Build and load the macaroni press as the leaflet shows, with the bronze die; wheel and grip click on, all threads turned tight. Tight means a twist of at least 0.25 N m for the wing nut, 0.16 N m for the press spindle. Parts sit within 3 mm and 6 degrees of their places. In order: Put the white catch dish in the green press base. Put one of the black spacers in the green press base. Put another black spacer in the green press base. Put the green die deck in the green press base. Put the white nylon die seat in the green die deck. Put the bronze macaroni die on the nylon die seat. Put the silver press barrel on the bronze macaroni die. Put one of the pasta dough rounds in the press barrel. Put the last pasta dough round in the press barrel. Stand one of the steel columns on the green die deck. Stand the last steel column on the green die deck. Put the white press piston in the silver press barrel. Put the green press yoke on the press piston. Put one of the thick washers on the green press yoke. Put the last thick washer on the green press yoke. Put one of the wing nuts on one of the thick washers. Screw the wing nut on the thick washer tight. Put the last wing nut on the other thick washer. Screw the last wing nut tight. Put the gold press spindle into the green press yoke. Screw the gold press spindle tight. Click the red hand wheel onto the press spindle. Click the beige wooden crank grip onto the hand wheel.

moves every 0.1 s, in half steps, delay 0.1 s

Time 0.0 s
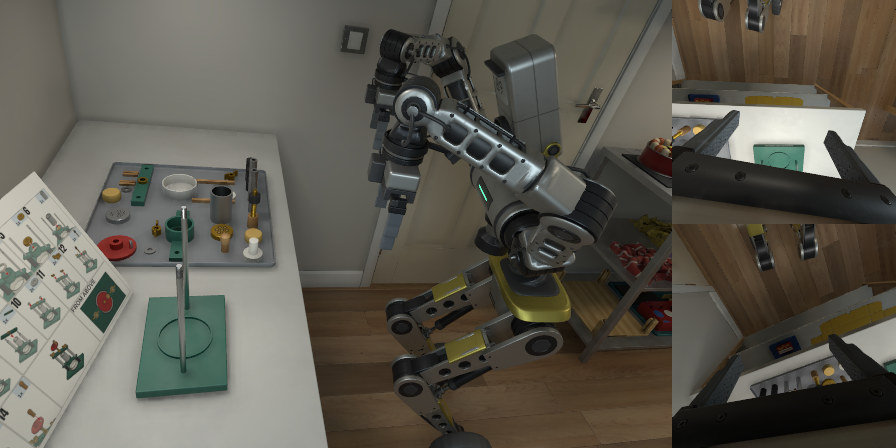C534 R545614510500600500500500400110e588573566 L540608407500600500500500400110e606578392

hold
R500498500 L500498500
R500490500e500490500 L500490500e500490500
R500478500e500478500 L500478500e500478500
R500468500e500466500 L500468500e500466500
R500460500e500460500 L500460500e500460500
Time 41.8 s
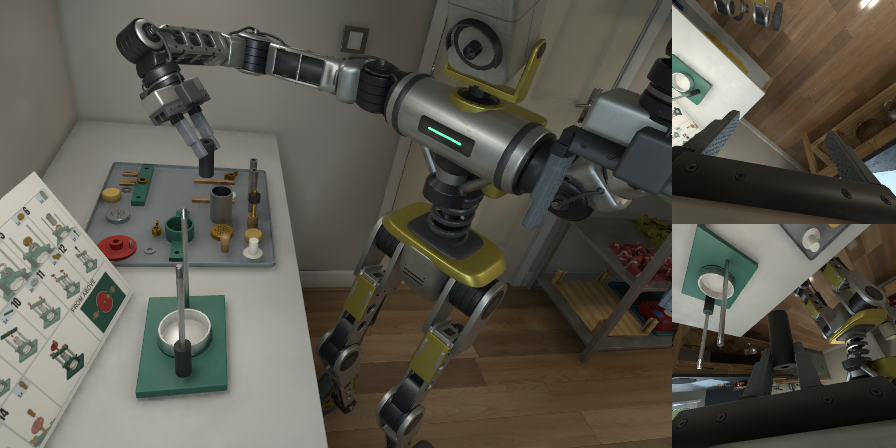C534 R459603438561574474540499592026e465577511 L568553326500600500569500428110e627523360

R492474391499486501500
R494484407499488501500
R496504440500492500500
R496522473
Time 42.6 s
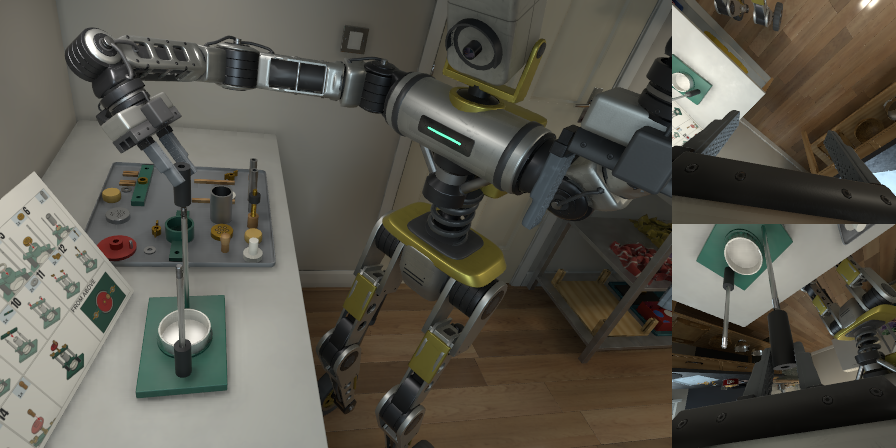C534 R457601411564574481529500596026e464575479 L568553326500600500569500428110e627523360

R501506501499500501500
R501512501
R501514501
R500514500
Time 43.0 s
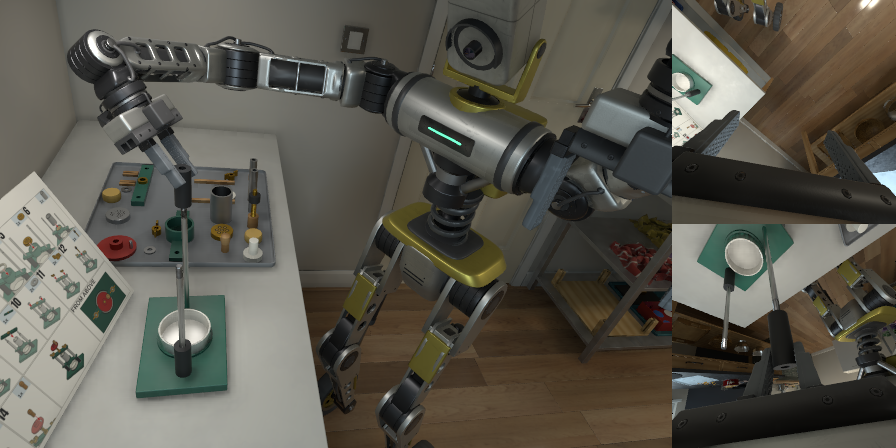C534 R458602411564574480529500596026e463575480 L568553326500600500569500428110e627524360

R500514500
R500512500
R500508500
hold
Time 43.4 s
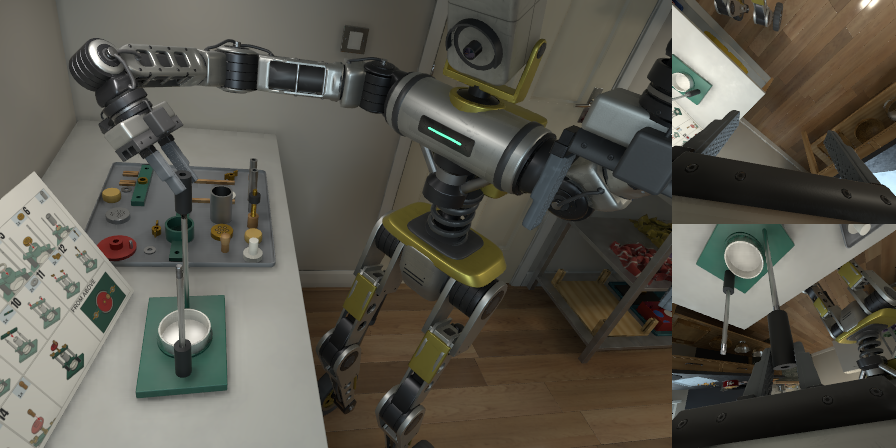C534 R458605411564574480529500596026e463577480 L568553326500600500569500428110e627524360

hold
hold
R500516500
R500534500
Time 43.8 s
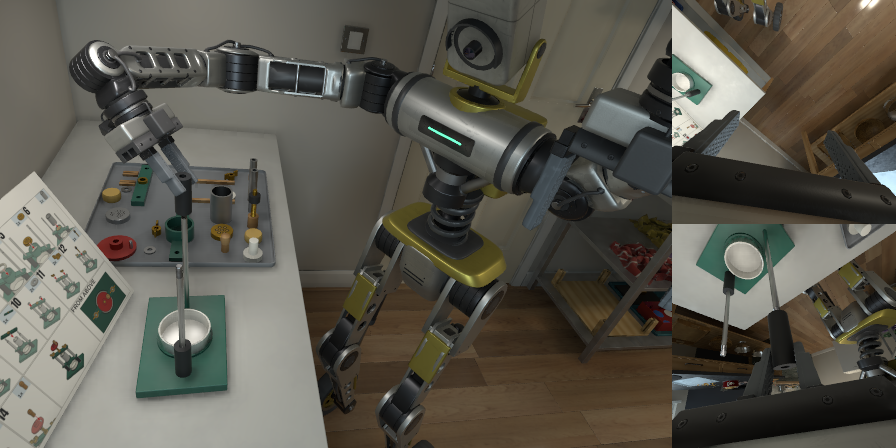C534 R458606411564574480529500596026e463577481 L568553326500600500569500428110e627524360

R500550500
R500554500
R500558500
R500560500
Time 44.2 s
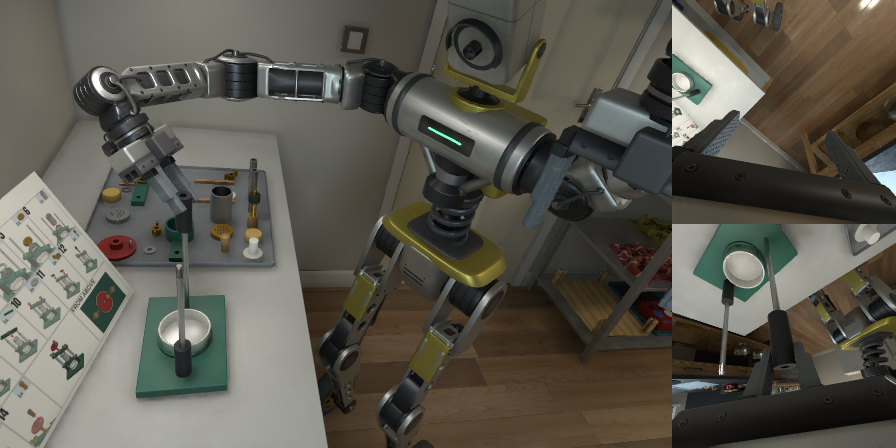C534 R458617411564574480529500596026e463581481 L568553326500600500569500428110e627524360

R500560500
R500560500
R499560501
R500560500
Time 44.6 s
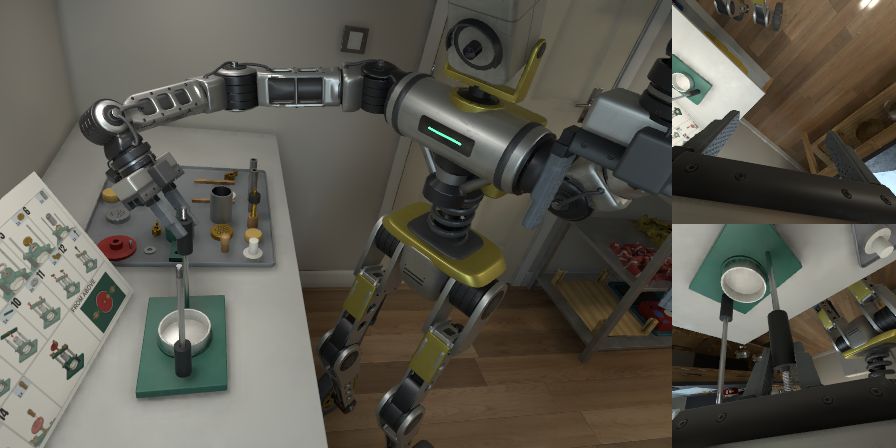C534 R458630411564574480529500596026e464587481 L568553326500600500569500428110e627524360

R500558500
R500558500
R500558500
R500560500
